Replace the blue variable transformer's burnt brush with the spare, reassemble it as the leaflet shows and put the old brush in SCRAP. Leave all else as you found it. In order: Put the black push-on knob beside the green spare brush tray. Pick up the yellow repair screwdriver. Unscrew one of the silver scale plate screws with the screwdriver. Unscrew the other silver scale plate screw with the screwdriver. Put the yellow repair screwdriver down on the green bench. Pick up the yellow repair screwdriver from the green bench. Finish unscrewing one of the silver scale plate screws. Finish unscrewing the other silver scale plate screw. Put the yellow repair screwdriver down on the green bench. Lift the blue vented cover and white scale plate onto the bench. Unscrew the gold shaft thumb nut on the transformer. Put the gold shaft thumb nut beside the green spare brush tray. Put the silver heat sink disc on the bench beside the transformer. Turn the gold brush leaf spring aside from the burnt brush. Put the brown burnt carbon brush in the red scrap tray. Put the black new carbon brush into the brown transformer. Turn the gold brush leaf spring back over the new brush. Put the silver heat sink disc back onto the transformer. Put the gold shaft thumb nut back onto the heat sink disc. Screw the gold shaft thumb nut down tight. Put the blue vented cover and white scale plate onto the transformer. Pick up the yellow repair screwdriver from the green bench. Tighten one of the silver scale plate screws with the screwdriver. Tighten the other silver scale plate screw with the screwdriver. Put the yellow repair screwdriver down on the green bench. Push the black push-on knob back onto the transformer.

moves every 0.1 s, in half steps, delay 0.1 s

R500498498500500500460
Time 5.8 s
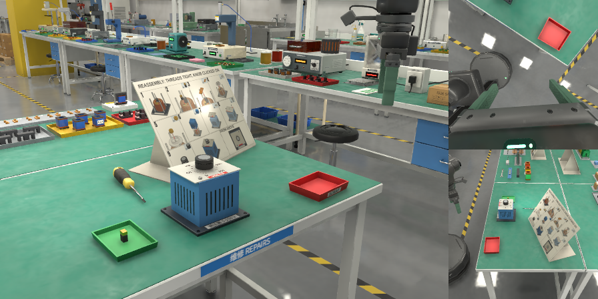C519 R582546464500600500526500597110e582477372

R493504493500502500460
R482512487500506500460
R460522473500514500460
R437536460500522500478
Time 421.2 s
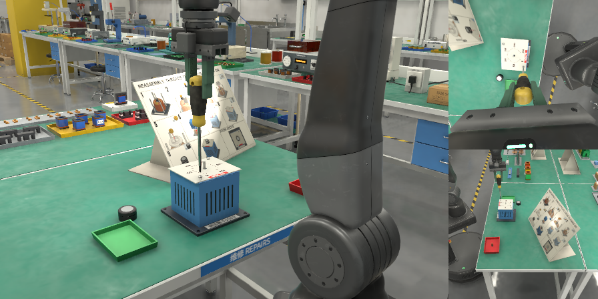C519 R488544461500600500582500443031e540472385

R498500498500384498500
R498498498500384500500
R500498500500386500500
R500498498500386500500
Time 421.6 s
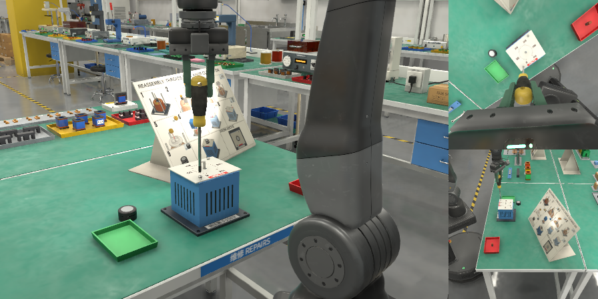C519 R488545461500600500597500525031e540472385

R500500498500386500500
R500500498500386500500
R500500498500386500500
R500498498502384500500
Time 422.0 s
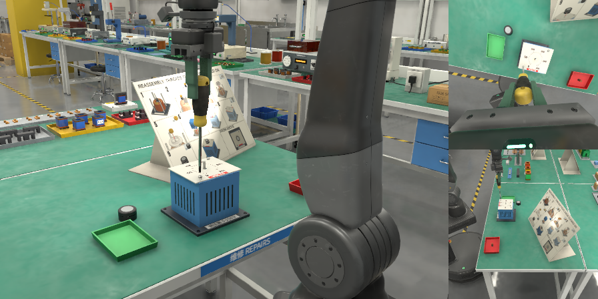C519 R488545461500600500545500589031e540472385

R500498498502384500500
R500498498500386498500
R500500498500386498500
R500504498500386500500
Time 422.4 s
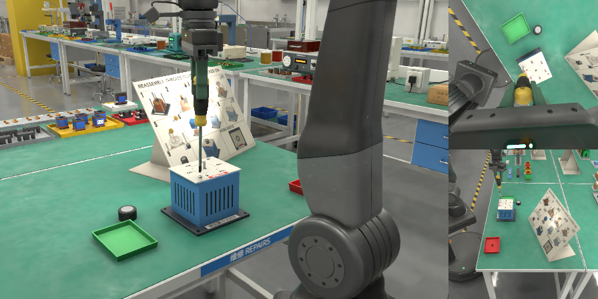C519 R488544460500600500462500592031e540472385

R500506498500392500500
R500512498500428500500
R500514498500468500500
R500510500500508500500
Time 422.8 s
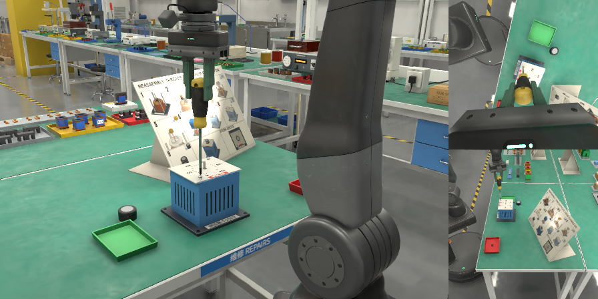C519 R488546460500600500410500544031e540472385

R500504500500538500500
R500504500500576500500
R500504500500606500500
R500504500500618500500
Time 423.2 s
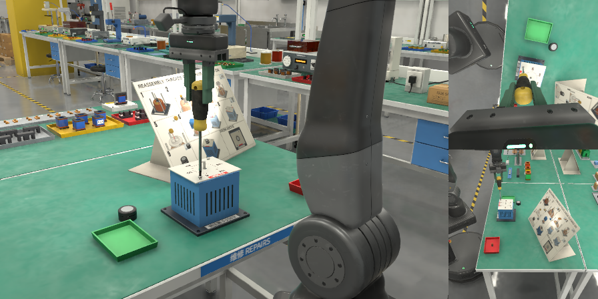C519 R488547460500600500424500565031e540472385

R500504500500622500500
R500504500500622500500
R498504500500622500500
R498504500500622500500
